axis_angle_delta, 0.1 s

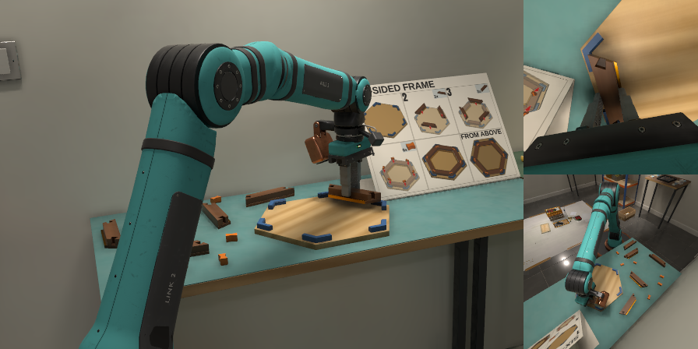R 719 -503 47, 0 0 -100, -68 73 0, 29. Camera -580 -197 455, 96 -7 -26, -9 -99 -6

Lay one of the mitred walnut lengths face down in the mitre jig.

position: 0.0 0.0 -0.8; gripper: 0.1
